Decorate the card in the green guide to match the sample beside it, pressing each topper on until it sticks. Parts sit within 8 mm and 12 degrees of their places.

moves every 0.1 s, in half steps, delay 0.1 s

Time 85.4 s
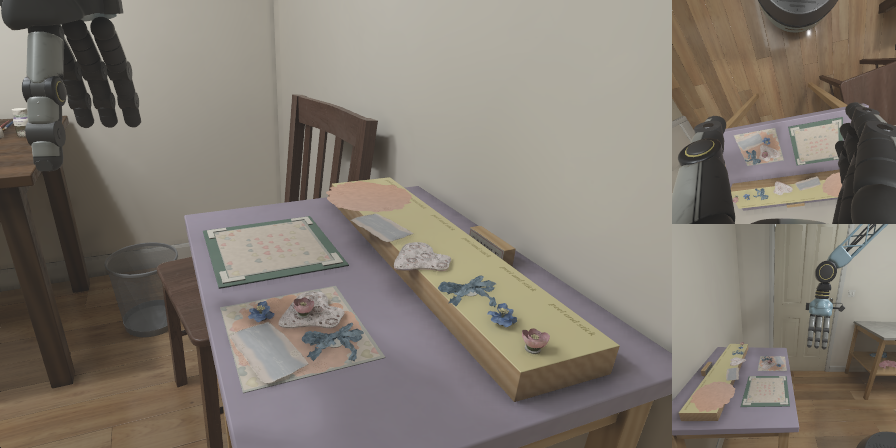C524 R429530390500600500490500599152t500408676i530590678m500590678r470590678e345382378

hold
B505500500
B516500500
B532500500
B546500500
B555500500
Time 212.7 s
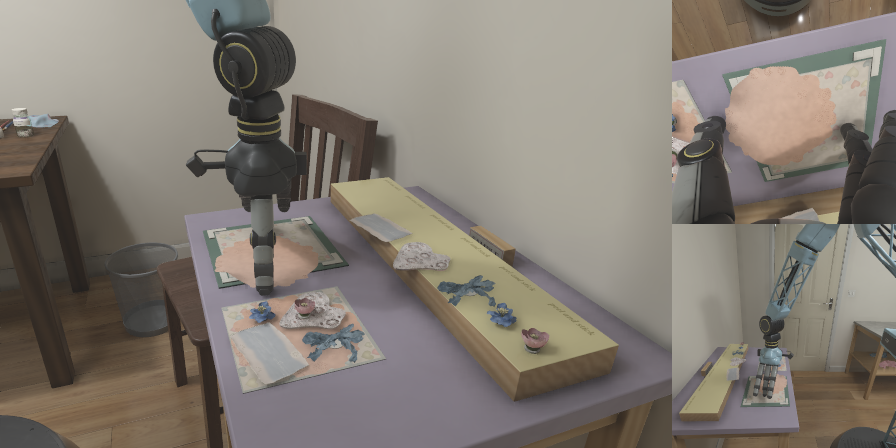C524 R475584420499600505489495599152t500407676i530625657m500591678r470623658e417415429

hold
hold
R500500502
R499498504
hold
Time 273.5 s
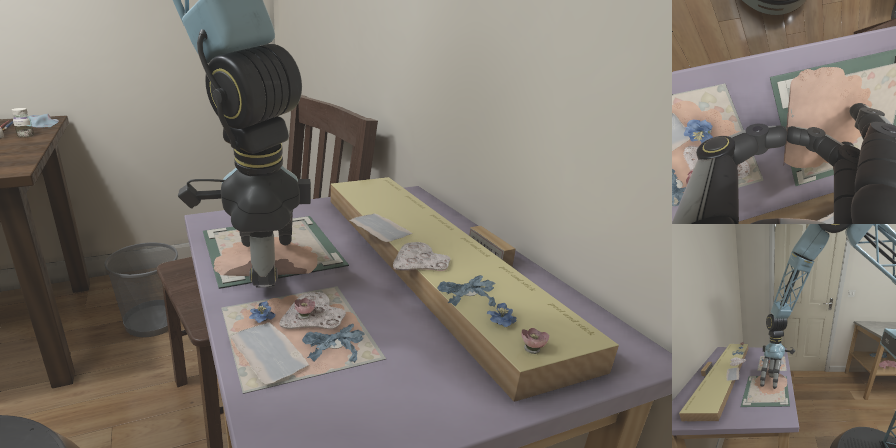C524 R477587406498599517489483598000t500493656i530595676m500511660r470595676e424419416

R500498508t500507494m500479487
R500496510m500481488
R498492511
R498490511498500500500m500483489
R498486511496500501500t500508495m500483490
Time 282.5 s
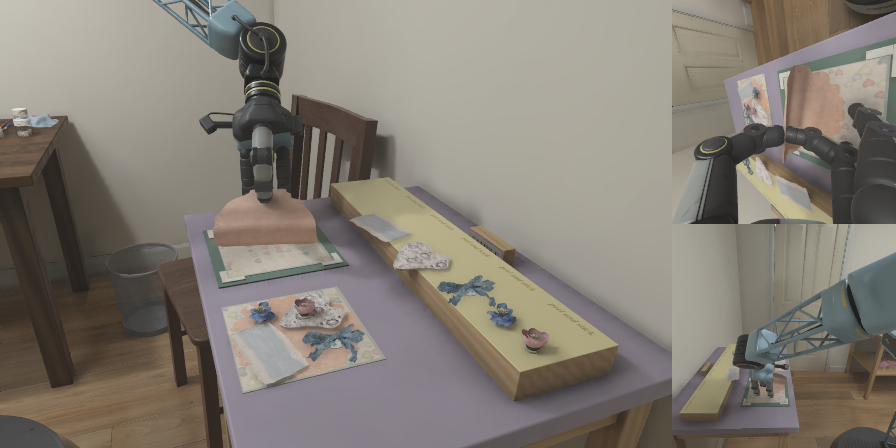C524 R474568429509570429492572569000t500490657i530593677m500508661r470593677e372461505

R499506504475502499500e473584530
R498508502475502499500
R500508498
hold
hold
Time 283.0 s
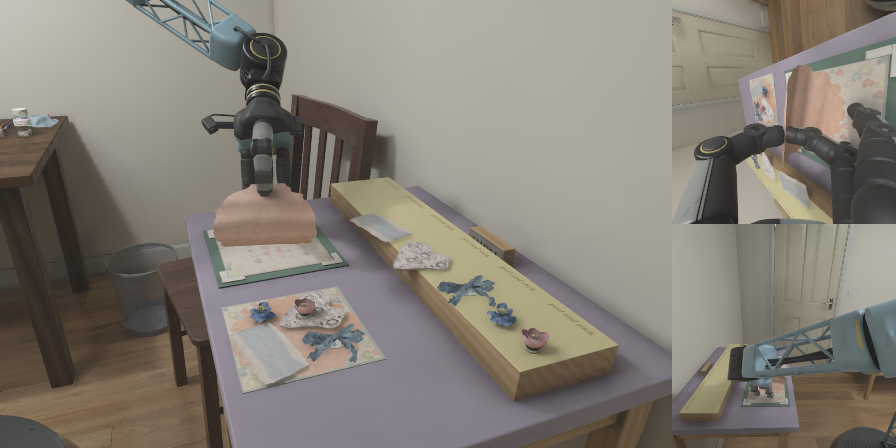C524 R474567431509563423493578562000t500490657i530592677m500508661r470593677e368469509

R500512492
R501512494490500500500
hold
R500512492
hold
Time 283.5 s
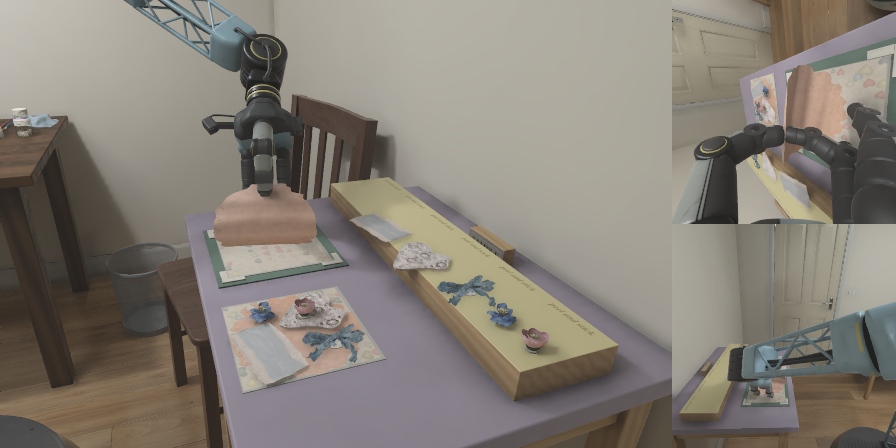C524 R474567431509562422493578562000t500490657i530592678m500508661r470592677e368470509

hold
R500508498485500499500
R499502504479500498500
R498500513473502497500
R498500519469502498500
R497500525469500498500
R497502525471500497500
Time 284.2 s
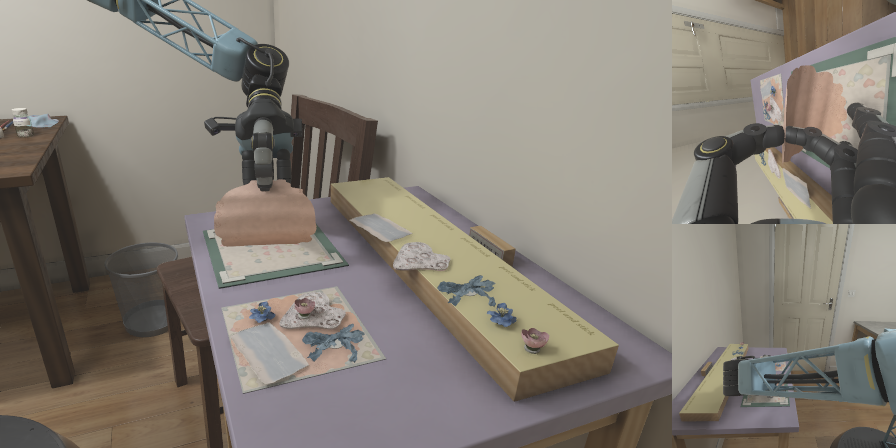C524 R474565435510549414495587549000t500490657i530592678m500508661r470592677e363483512

R498504523473500497500
R498504523475500499500
R498506521479500498500e488564502
R499506516483500497500e488558500
R498504513485500499500e492542500
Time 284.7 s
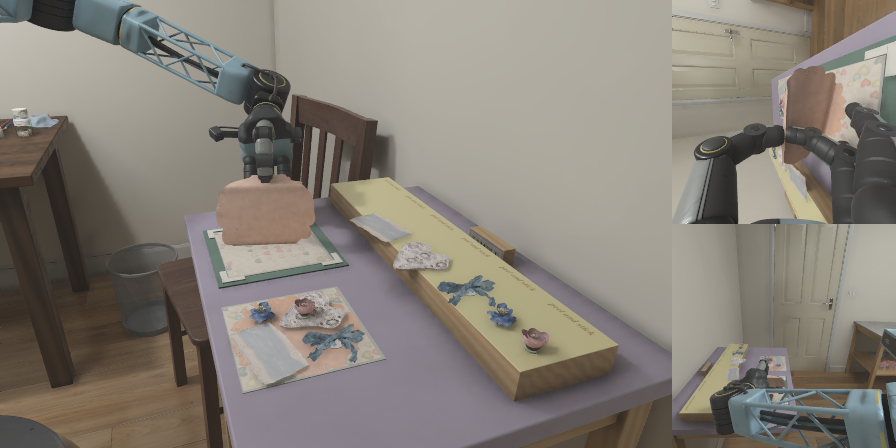C524 R473565441511531406497595531000t500490657i530588679m500508661r470589679e359498514

R500504508488500500500
hold
R502502498
hold
hold
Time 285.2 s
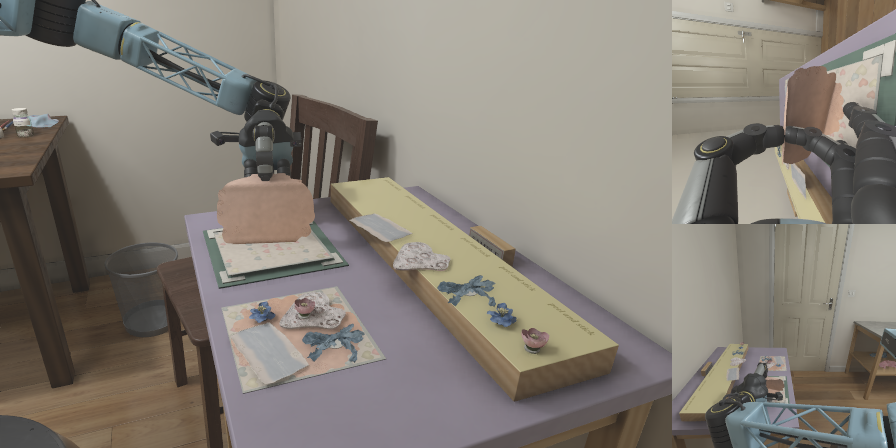C524 R473565442511526404497597525000t500490657i530587679m500508661r470587679e359501514

hold
R502502489506500501500
R502502481515500501500
R501500475521502502500
R503502473525502503500
R503506473527500505500e519430492
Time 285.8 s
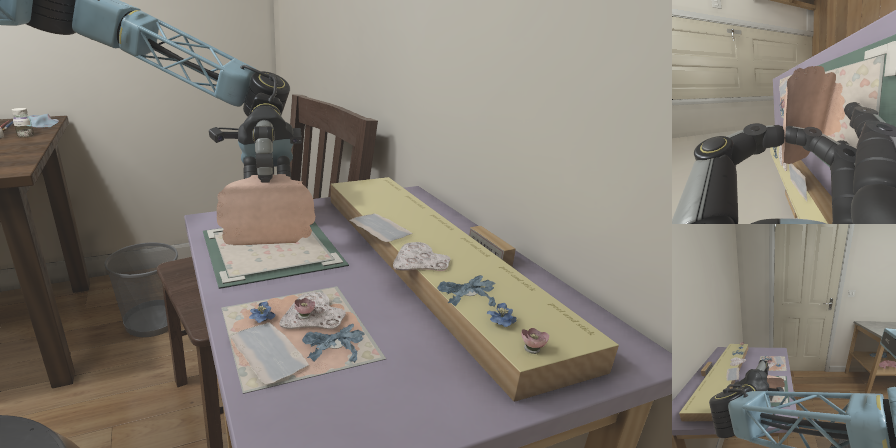C524 R473565439511537408496593536000t500490657i530589679m500508661r470590678e361490513

R503508471527500505500e520430490
R501510475525500503500e524438487
R502514477521500502500e524448487
R501516485515500501500e517470491
R500514490e509492496
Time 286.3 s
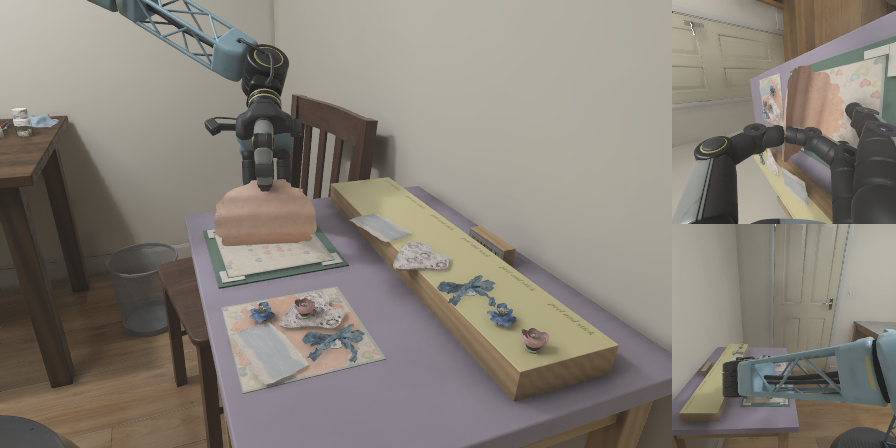C524 R474566434510557418494582556000t500490657i530589678m500508661r470589678e366474510

R499512496500500502500e504506499
R499512496498500500500
hold
hold
hold
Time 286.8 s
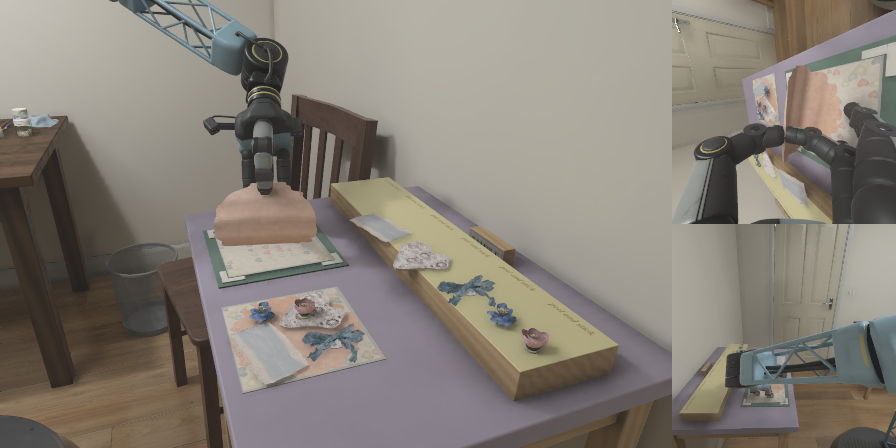C524 R474567433509560420494580559000t500490657i530588679m500508661r470588679e367473510

R500510498
R498510500
R498510502
R496510503
R497510505
hold
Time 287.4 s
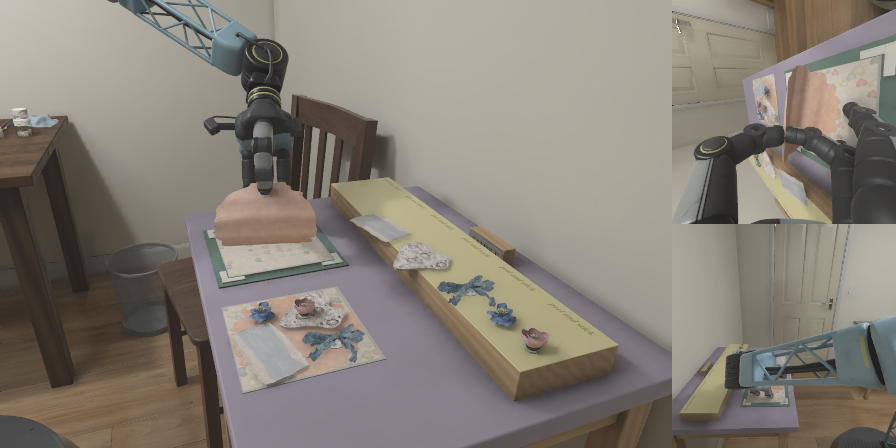C524 R474567434509559420494581559000t500490657i530586680m500508661r470586679e366473510

hold
R496508503
hold
hold
hold
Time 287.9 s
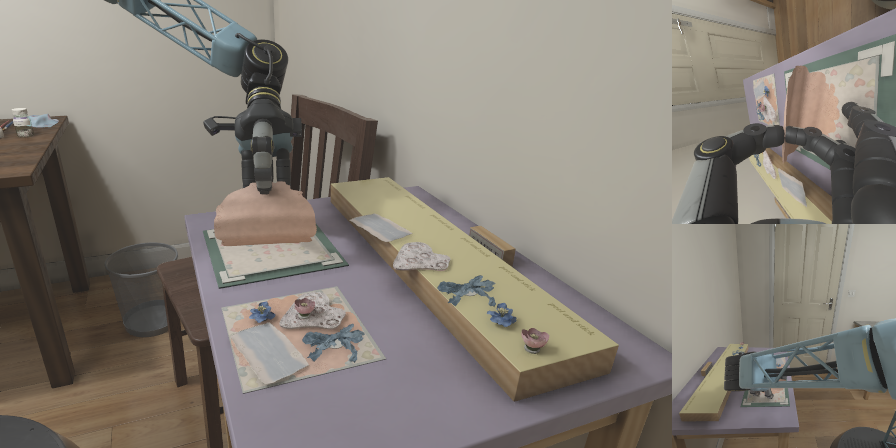C524 R473567434509559420494581558000t500490657i530586680m500508661r470586680e366474510

hold
R498510498
hold
R494512499
hold
R492512500
R491512498
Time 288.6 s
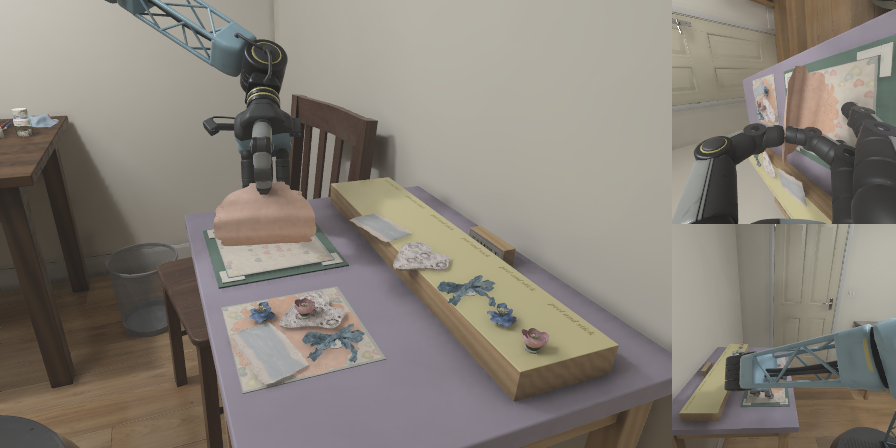C524 R473567435510559420494581559000t500490657i530585680m500508661r470586680e366473510

R489512496
R489510496
R487510496
R487510496
hold
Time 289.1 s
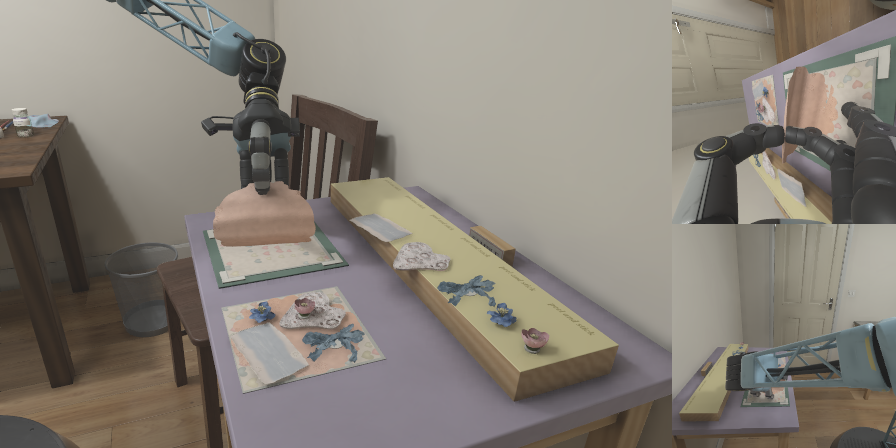C524 R472567435510559420494580559000t500490657i530585680m500508661r470586679e365473511

hold
hold
hold
hold
hold
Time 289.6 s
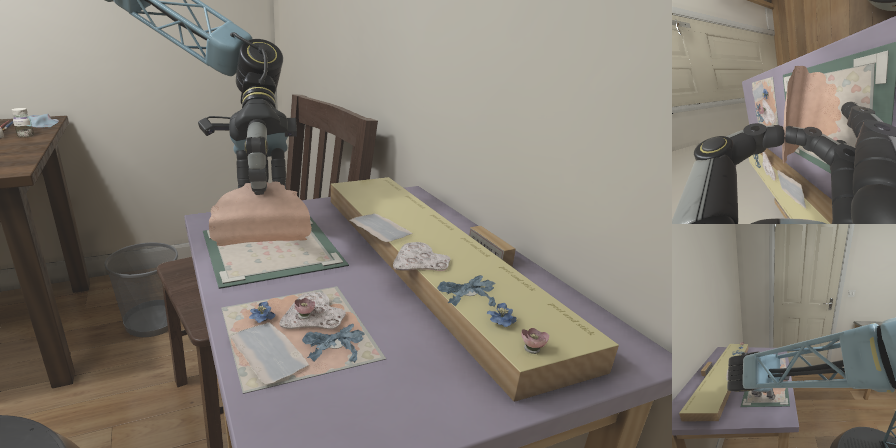C524 R471567434510559420494580559000t500490657i530585680m500508661r470586679e364473511

hold
hold
hold
hold
hold
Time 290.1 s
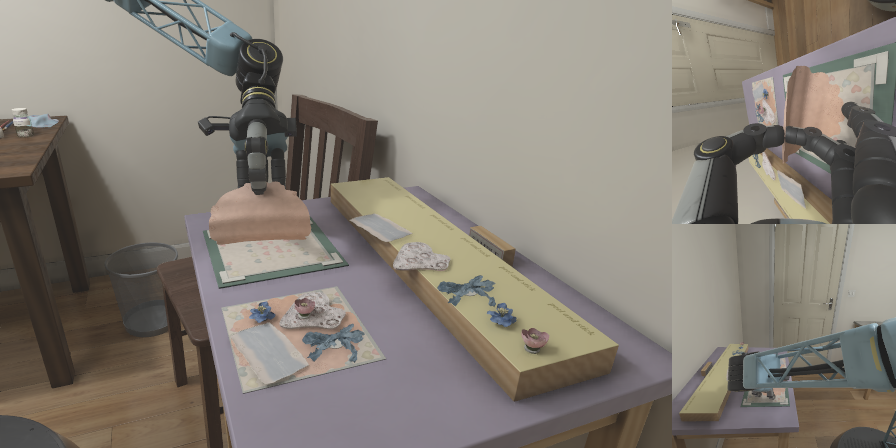C524 R471567434510559420494580559000t500490657i530585680m500508661r470586679e364473511

hold
hold
R500504498
R502498500498500502500
R502494500502500502500
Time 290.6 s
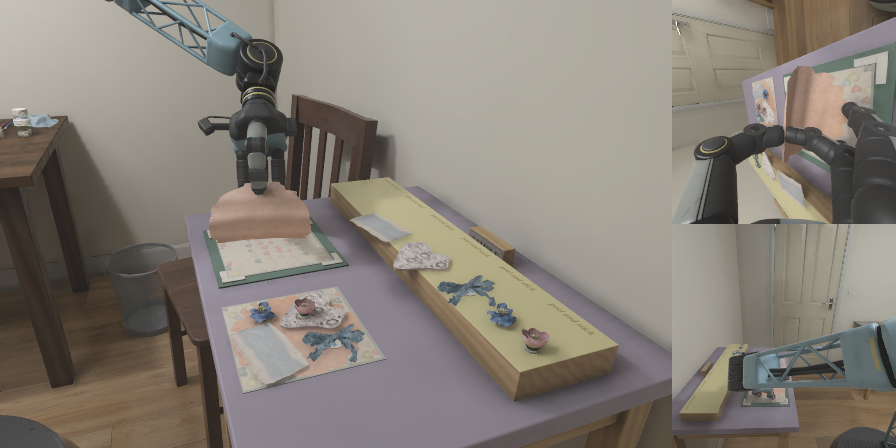C524 R471567434509559420494581559000t500490657i530587679m500508661r470588679e365472511

R502488500507500503500
R502482498513500502500
R503478495516500501500e511442484
R501478496519500502500e511440482
R502480498519500502500e514438477
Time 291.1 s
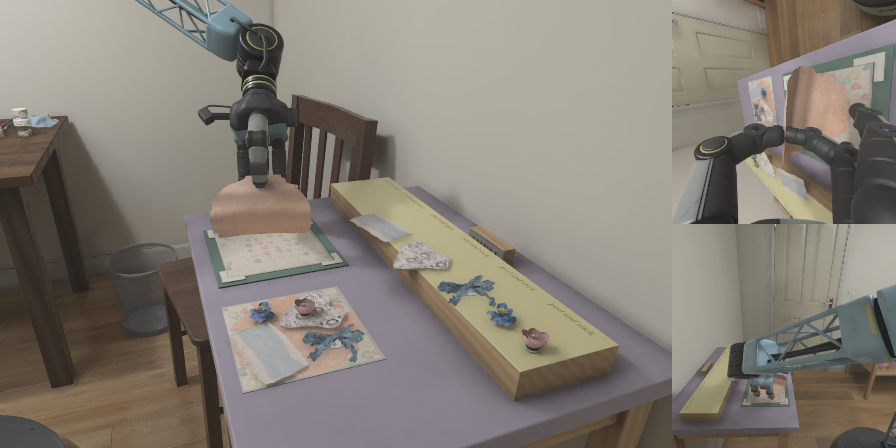C524 R472563434508567426493574567000t500490657i530594677m500508661r470594676e367460507

R502486498516500501500
R501490496511500502500
R500494500506500501500
hold
hold
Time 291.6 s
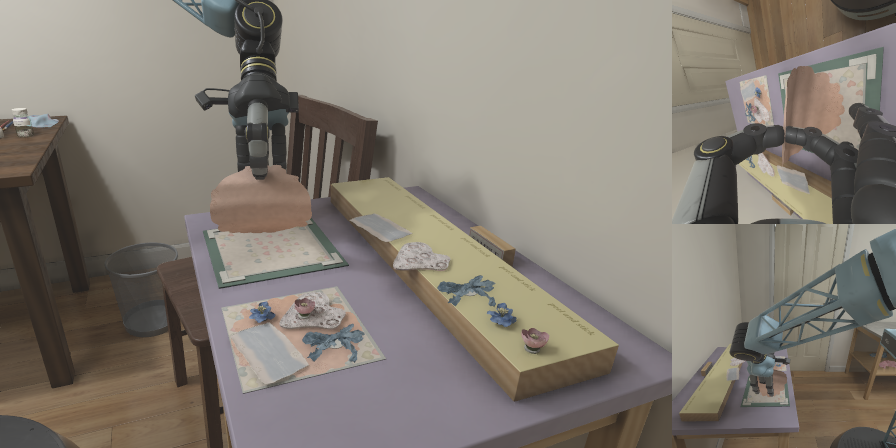C524 R472560434508575434492566574000t500490657i530594677m500508661r470594676e369451503

hold
hold
R500494500506498501500
R500486500515496503500
R500480500525494503500
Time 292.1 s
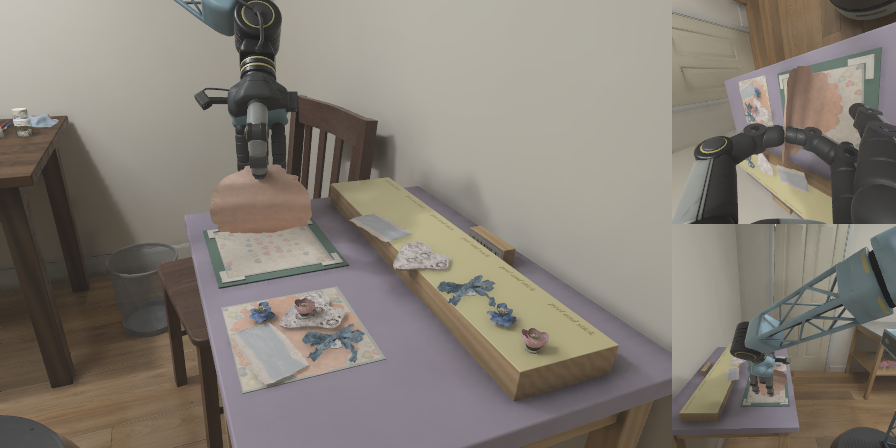C524 R472560434508577436491564576000t500490657i530594677m500508661r470594676e370446501

R500478500531494504500
R499478504534494506500e525398432
R501478504534494506500e528404425
R501480504534492506500e530406415
R500482502536492505500e535410406
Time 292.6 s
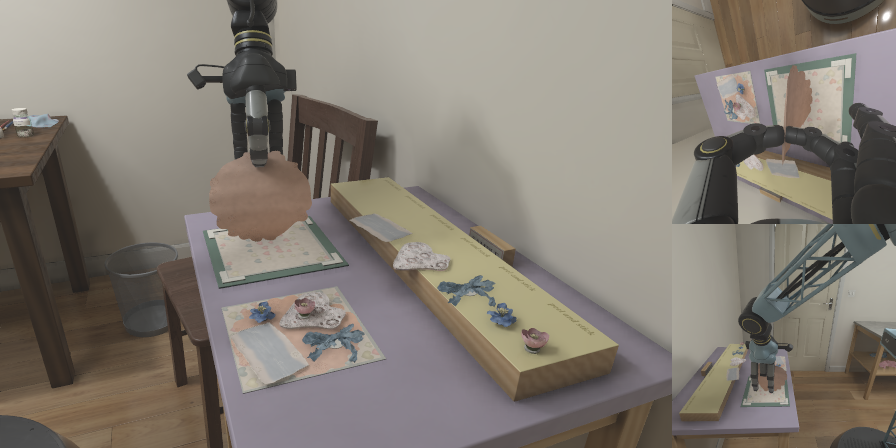C524 R472555436507591460484541590000t500490657i530594677m500508661r470594676e377421483

R498486502536494507500e536420403
R501488504534494508500e540432403
R501494504534492510500e543444404
R498498502534492510500
R498500502534494510500
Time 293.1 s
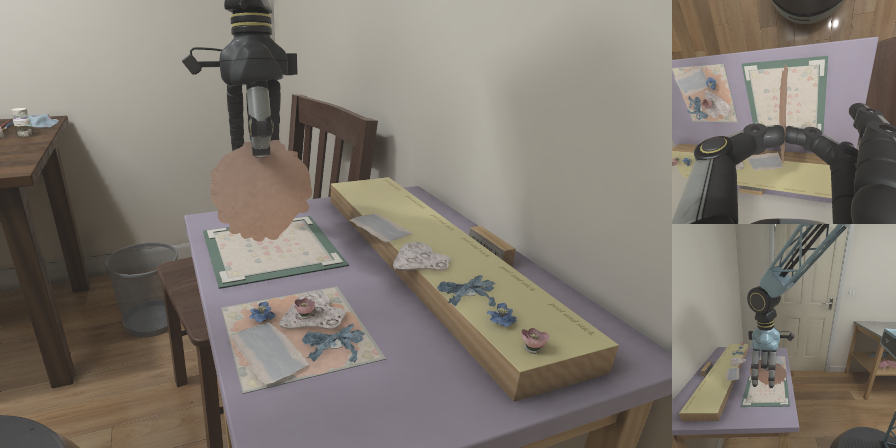C524 R472552437503599489475511596000t500490657i530594677m500508661r470594676e387405459

R501498504534494510500
R501498504534492510500
R500500502534492510500
R500500502532494510500
R500500502528494509500e538506446
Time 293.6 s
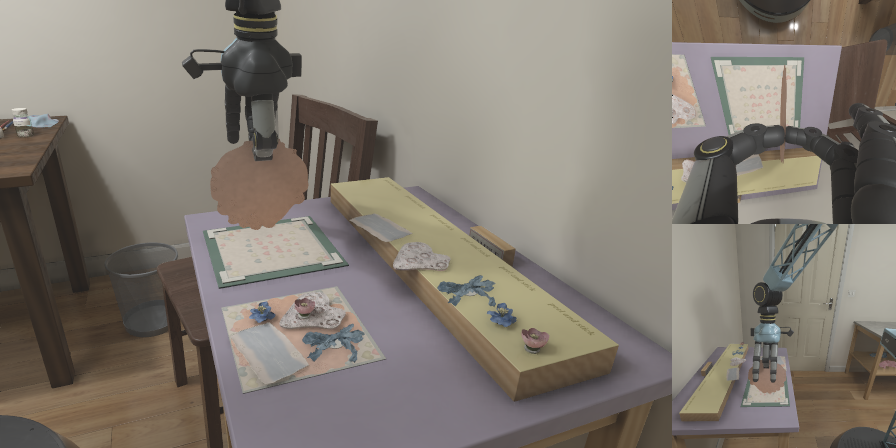C524 R472552439494598518469481593000t500490657i530594677m500508661r470594676e398400438

R498500502522496508500
R498502502518498507500
hold
R502500498
hold
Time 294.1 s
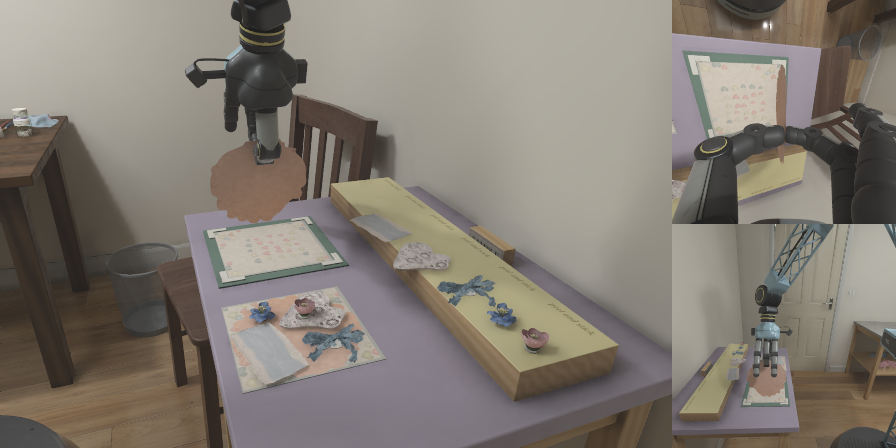C524 R472552439488594533468465588000t500490657i530594677m500508661r470594676e402401432

hold
hold
R500506502502498502500
R501510504506496501500t500508495m500483489
R501516504507496503500t500507495m500484490
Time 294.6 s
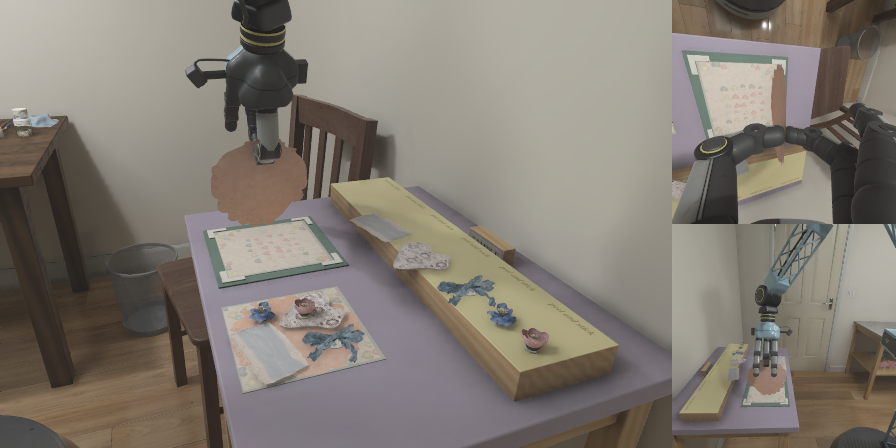C524 R472552440488593534468464588000t500490657i530594677m500508661r470594676e404402431

R500518502507498503500m500485491
R500516502t500507496m500486491
R502514498504500501500
R504512487t500506496m500487491
R508514478m500487492
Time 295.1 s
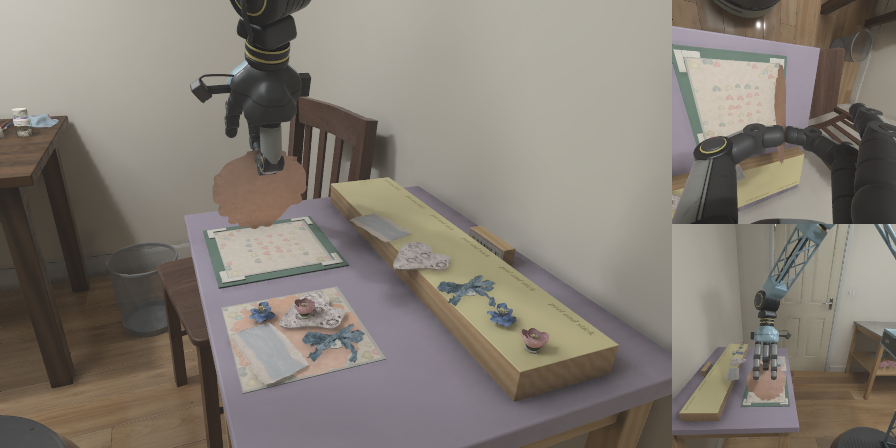C524 R472556440485591538467460585000t500490657i530594677m500508661r470594676e408405429

R513516471502500500500e519516492
R514520465m500488492
R513526463
R513532463
R514534465498502500500
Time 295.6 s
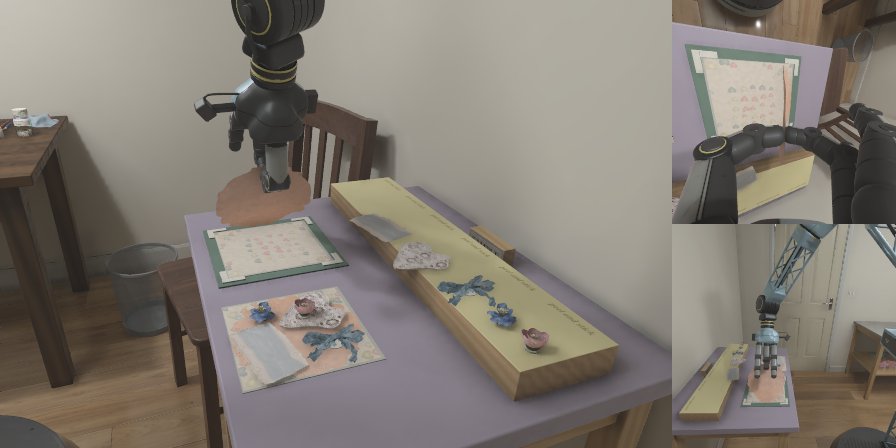C524 R475562432485591539467459585000t500489657i530594677m500508661r470594676e414411425

R512536467496502499500
R509536474493500497500
R506534480491500496500e512520512
R504530487e509518517
R501524494495500497500e506514511
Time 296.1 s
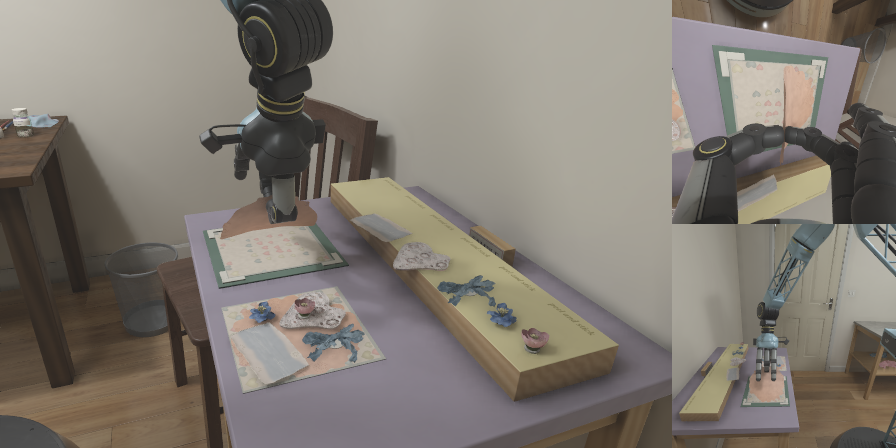C524 R478571425487593534467463587000t500489657i530594677m500508661r470594676e419416426

R501512496e503506504
Re500502502
R500500500498500500500
hold
hold
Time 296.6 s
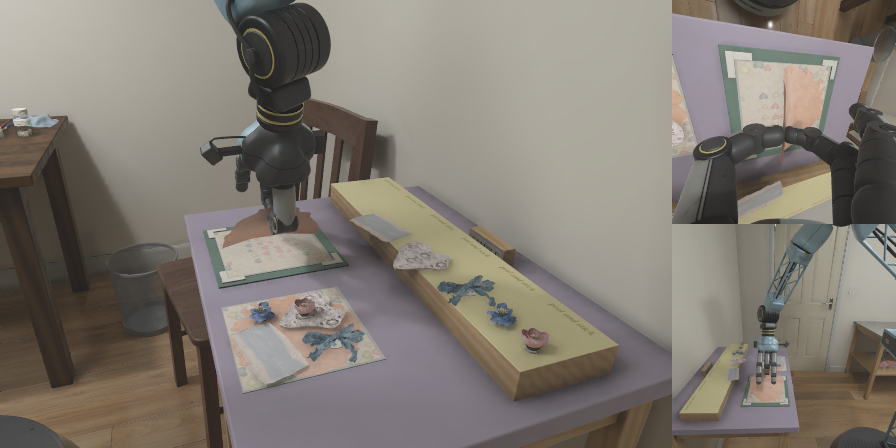C524 R478573424488594532466465588000t500489657i530594677m500508661r470594676e419417427

hold
R501508496498500498500t500506497m500489493
R501516494493500497500t500505497m500490494
R500524492489500496500
R502528491485500495500t500504498
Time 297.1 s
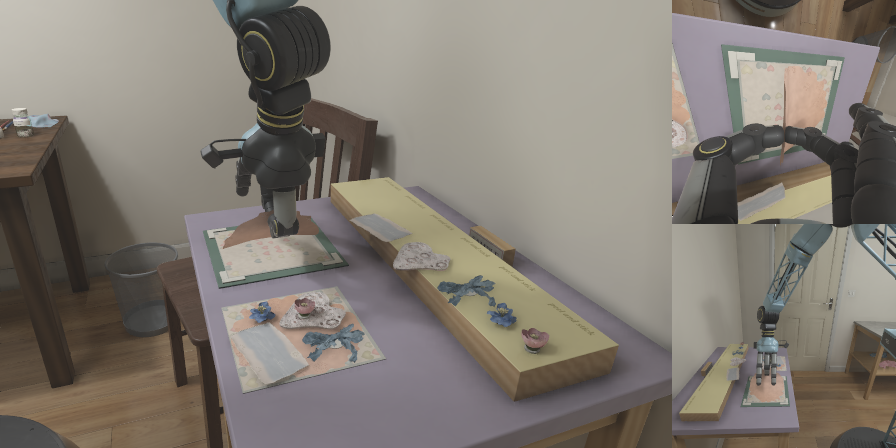C524 R479576423489595530466468589000t500489657i530594677m500508661r470594676e420419428

R502528491482500493500m500491495
R502526491480500492500
R501522494478500492500
R502518498478500492500
R500512498482500493500
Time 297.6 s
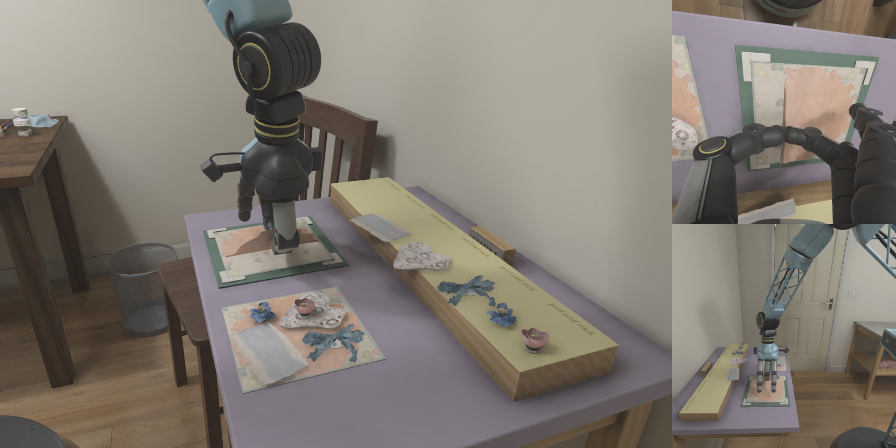C524 R479583421495599513465486592000t500489657i530594677m500508661r470594676e418422439

R500508498487500494500
hold
hold
hold
hold
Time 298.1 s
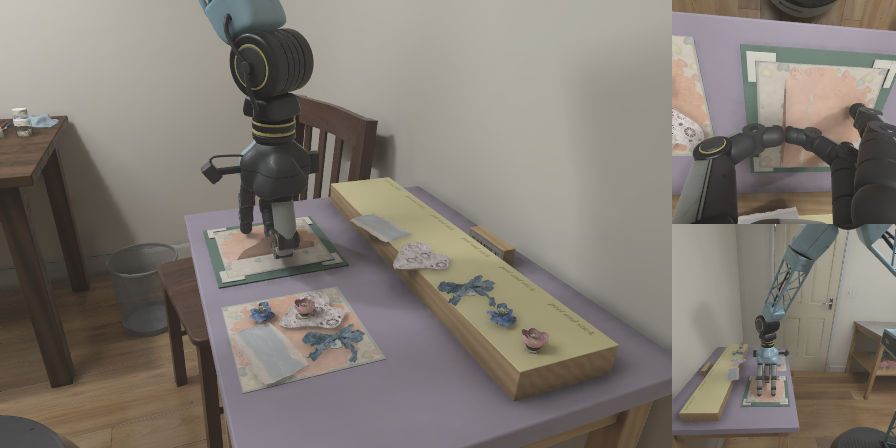C524 R480584420498600506465494593000t500489657i530594677m500508661r470594676e416423443

hold
R498502500
R498506500498500498500
R500508498
R500508498
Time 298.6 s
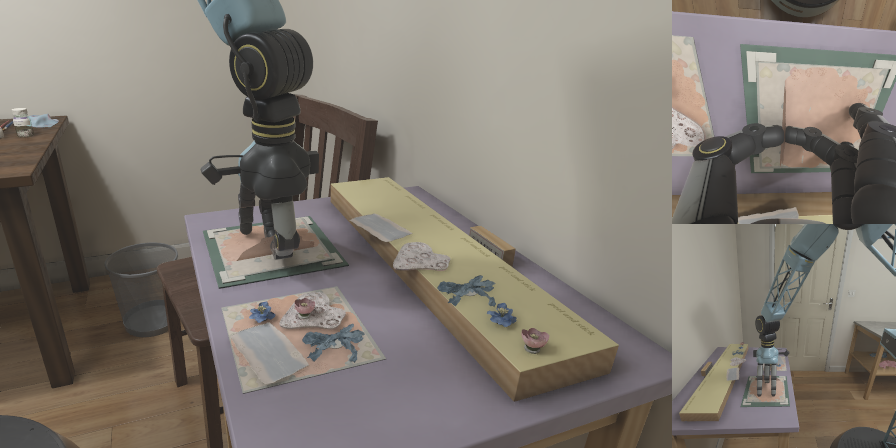C524 R480585420499600505465495593000t500489657i530594677m500508661r470594676e416423444

R498508498498500500500
R498508498496500499500e497508517
Re497508517
R498508498t500503498m500494496
Rt500501500m500498499
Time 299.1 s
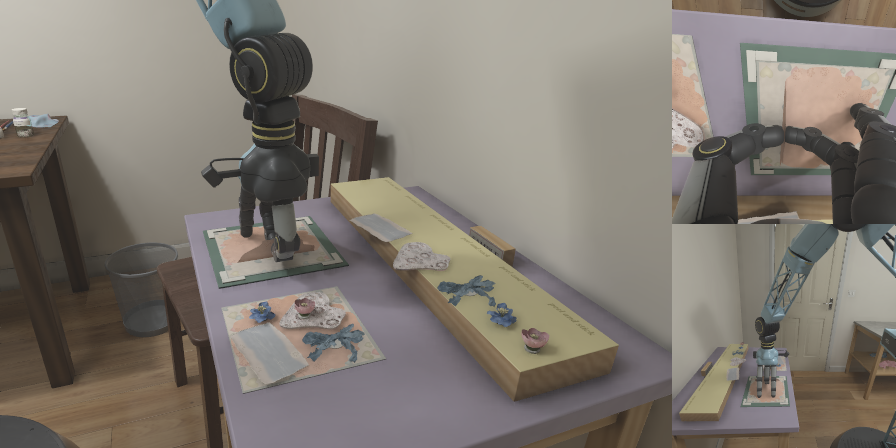C524 R480586420499600504464496593000t500489657i530595676m500508661r470595676e417424445

Rt500499500m500500501
Ri500499500m500501500
Rt500499500
Rt500499499m500501499
Rt500496499i500499501m500503499
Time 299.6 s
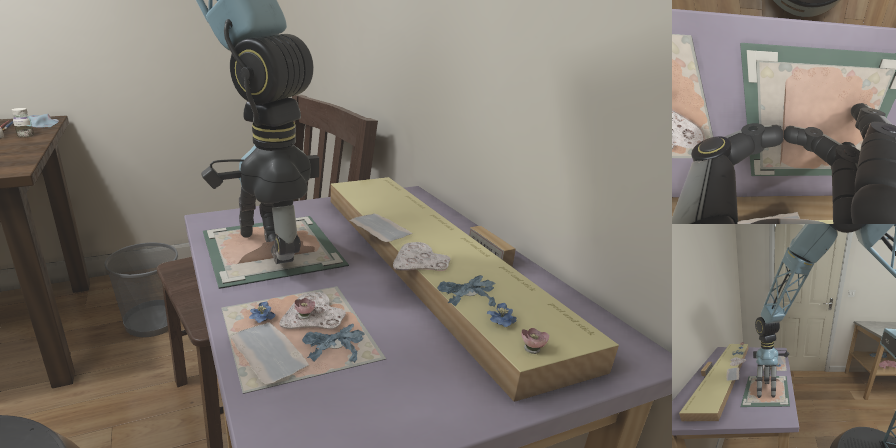C524 R480586420499600505465495593000t500488658i530596675m500509661r470596675e417424444

Rt500494500m500504500
Rt500494500i500498501
Ri500498501m500502500
Rt500497500i500500501m500501500r500500501
Rt500495500i500506497m500504499r500506497
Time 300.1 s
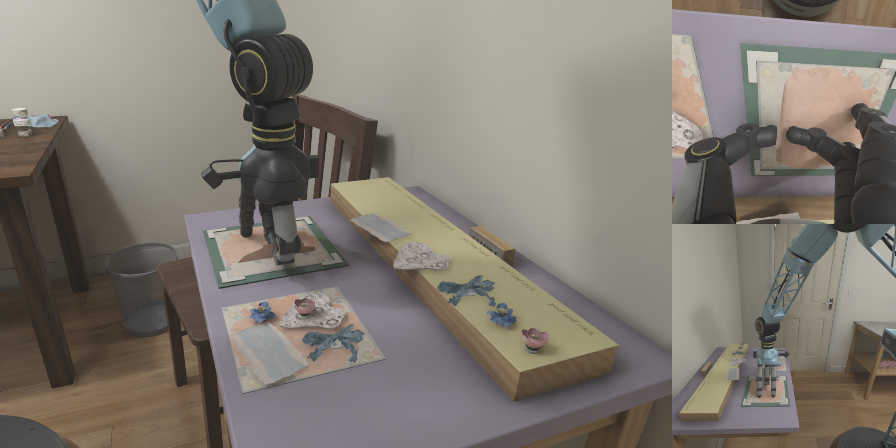C524 R480586420499600505465495593008t500482657i530596676m500513661r470596675e417424444

Rt500494500i500515492r500516492
Rt500495501i500526483r500526483
Rt500496501i500522485m500502500r500523483
R500500500t500495501i500515488m500504500r500509492
Ri500506495m500503500r500505495
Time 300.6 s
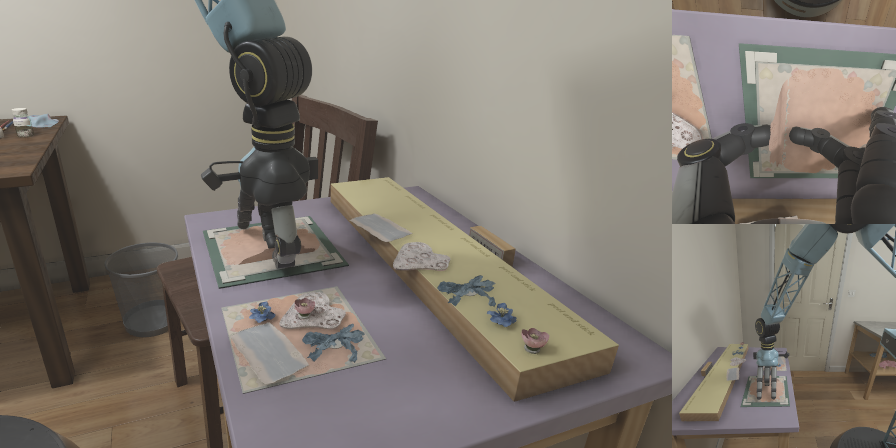C524 R479587420499600503464497593018t500476658i530621660m500517660r470621660e416425446

Ri500502498r500505496
Rr500503497
Rt500500501r500505496
Rt500501500r500502498
Rt500502500
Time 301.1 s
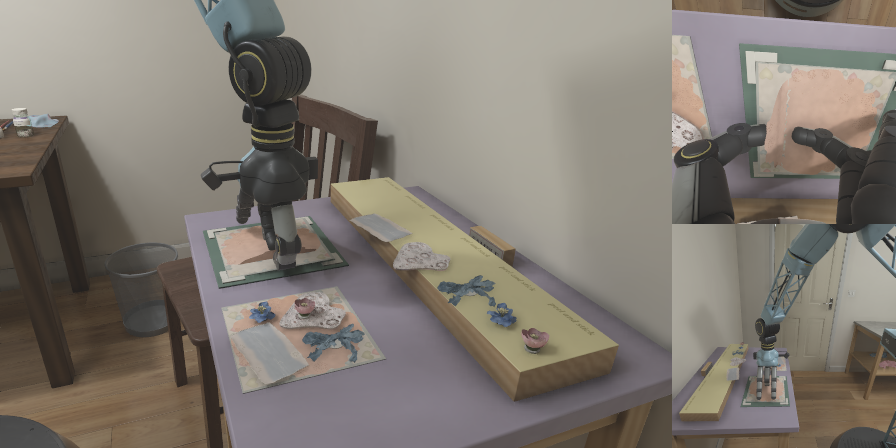C524 R480587420499600503464497593024t500472658i530624657m500520660r470623658e416425446

Rt500503500
Rt500503500
hold
hold
Rt500500499m500501500
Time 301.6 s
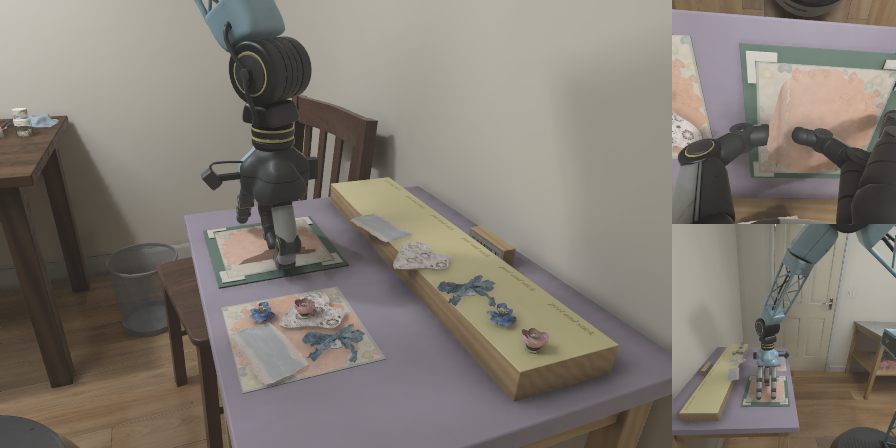C524 R480587420499600503464497593021t500475658i530625657m500520660r470625657e416425446

R498502500498500500500
R498504500498500498500t500499499m500502500
R500506500496500499500
R500506498496500499500t500497500m500502500
R497506496t500497500m500502500
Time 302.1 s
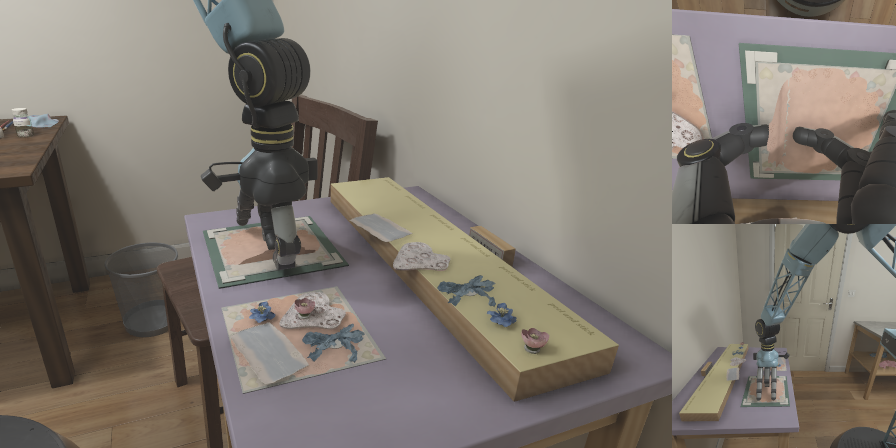C524 R480588420500600501464499593023t500475657i530625657m500522660r470625657e416426448

R497504494498500498500t500497501
R498504492498500498500t500495501m500504500
R498504492t500496500
R498504490t500492501m500507501
R500502490t500495500m500505501
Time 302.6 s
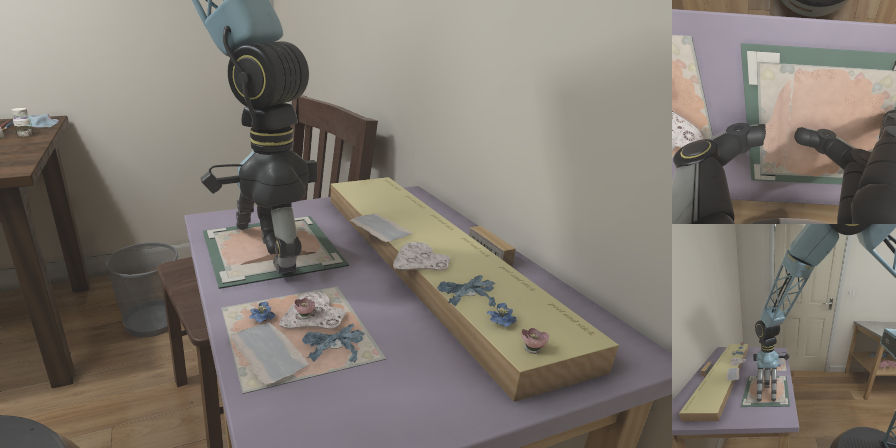C524 R480589419501600499464501593029t500471658i530625657m500524659r470625657e416426448

R500502488t500490500m500509502
R502502487t500492501m500507502
R501502485t500487503m500511503
R503500485t500485503m500513503
Rt500483503m500514504
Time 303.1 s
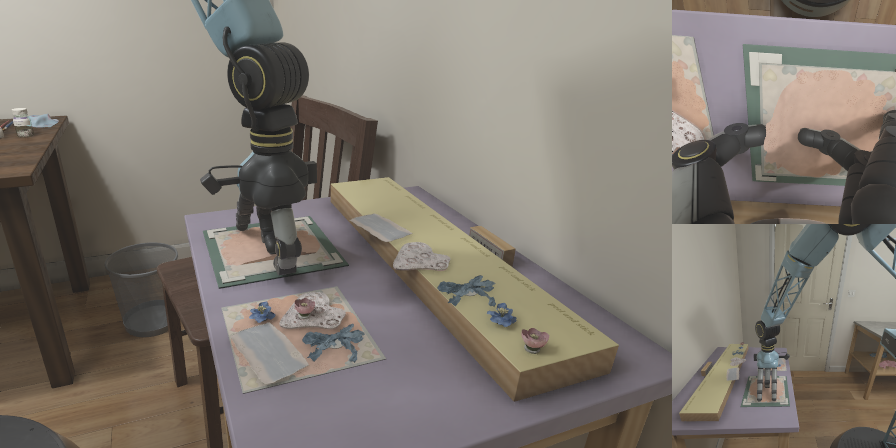C524 R480589419501600499464501593037t500469658i530625657m500529658r470625657e416426448

R502502487t500484503m500510503
Rt500500501m500500501
Rt500508499i500498502m500494500r500498502
R498506502t500512498i500493506m500490499r500493506
Rt500512497m500489498r500493506
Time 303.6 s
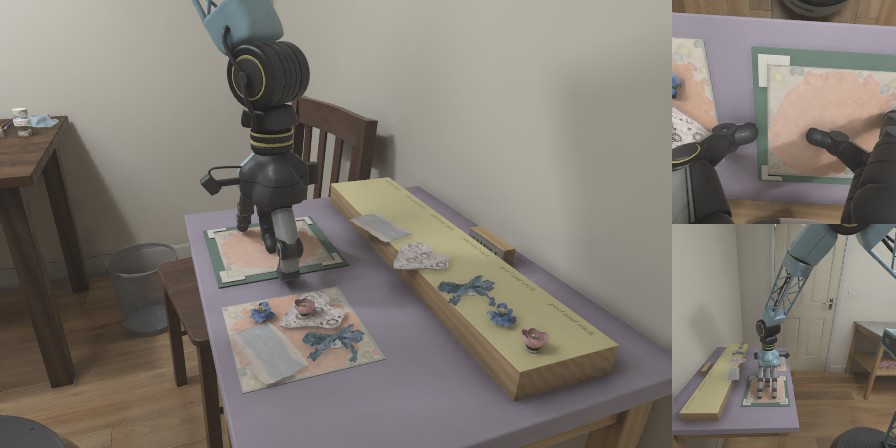C524 R480588416501600499465501594055t500457661i530624658m500535659r470624658e417426447

Ri500493506r500492506
Rt500506497i500503498m500504501r500504497
R497504507t500507497
R497500507t500509497m500506502r500505495
R497492507t500510497i500503497r500501498
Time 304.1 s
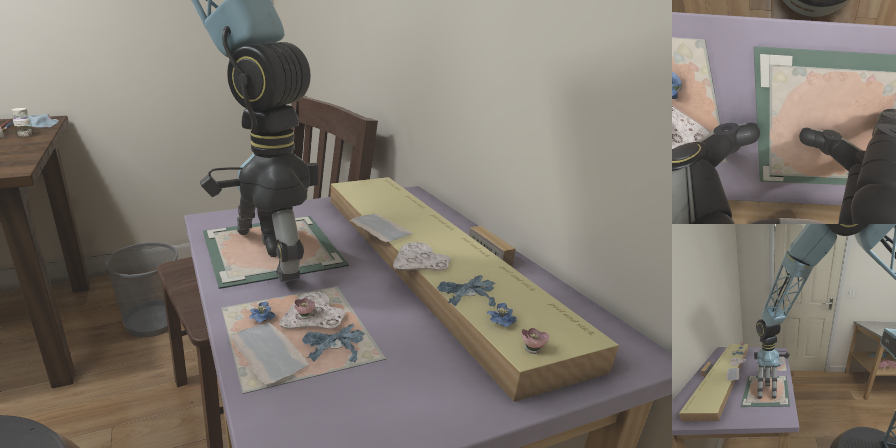C524 R480588416501600499465501594050t500457660i530622659m500531659r470624658e417426446

R496484509t500512496i500504496m500503501r500502498
R494474513t500513495m500502501r500503497
R494466520t500507497m500501500r500503497e472482524
R490468522t500499500i500503497r500505496e470482526
R486472533498500500500r500503497
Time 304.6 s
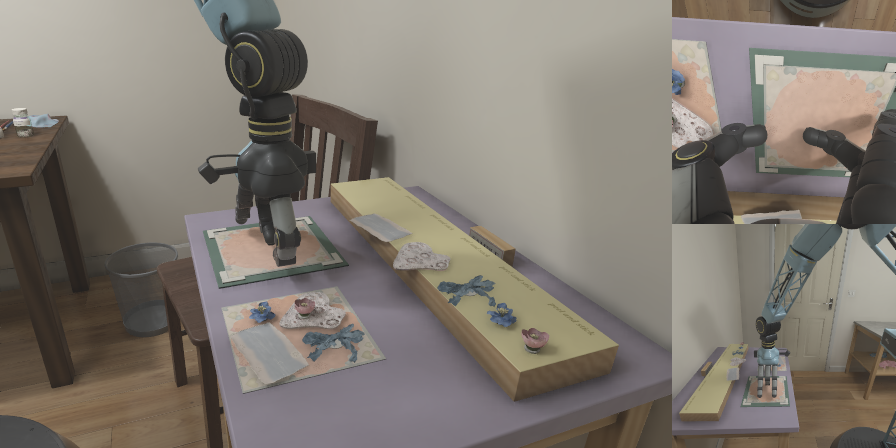C524 R479583420501600499464501593043t500468656i530623659m500534660r470621660e412422450

R484472542t500497501r500504496
R483478548t500498501r500501499
R484484544
R486490535
R490492524
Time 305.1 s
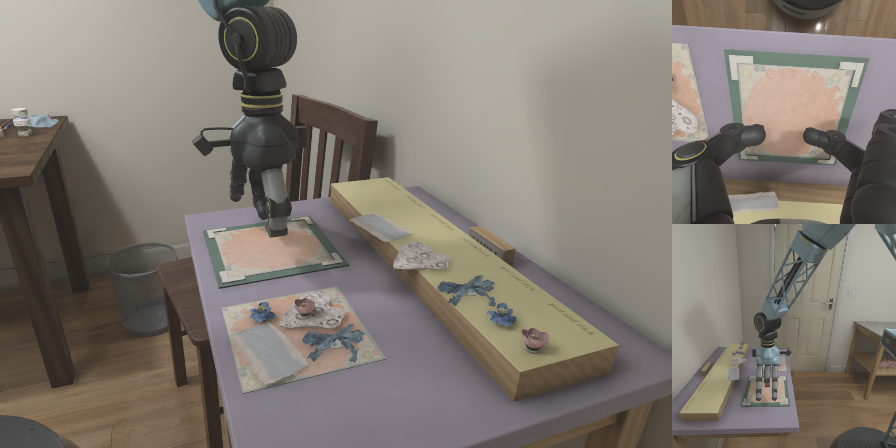C524 R475577430501600498464502593046t500465658i530622659m500534660r470625657e404418456

R494496513
hold
hold
hold
Rt500497503m500502503
Rt500487512m500514512
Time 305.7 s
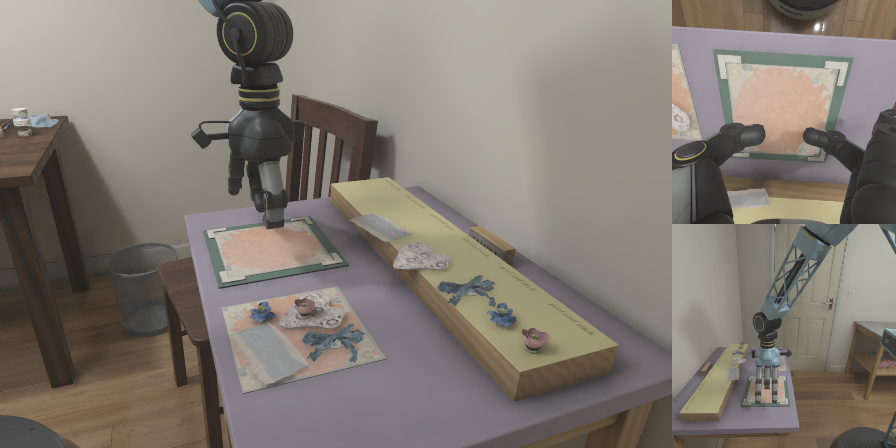C524 R474576433501600498464502593047t500464658i530622659m500534661r470625657e403418456

Rt500465520m500534519
Rt500454516m500542515
Rt500460508m500536507
hold
Rt500490499m500510499
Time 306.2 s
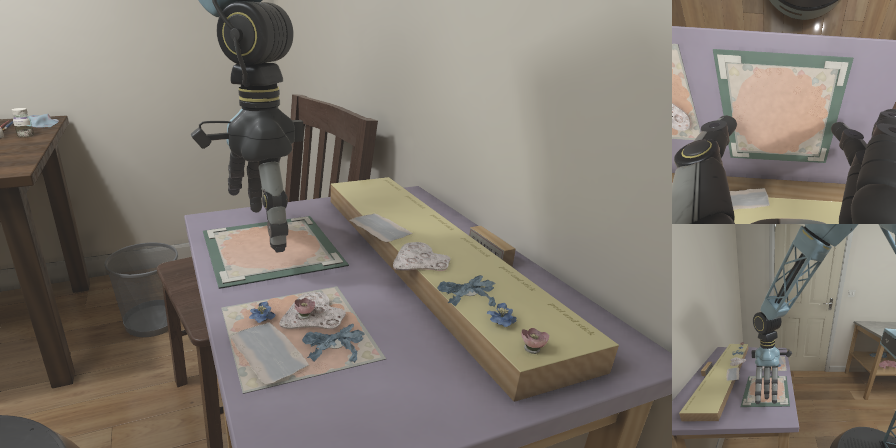C524 R474576433501600498464502593146t500414678i530622659m500584679r470625657e403418456

Rt500494499m500507499
Rt500496499m500505499
Rt500500498i500502498m500497499
R502502498t500505499m500491500
R502504498t500508499m500489500e504506501
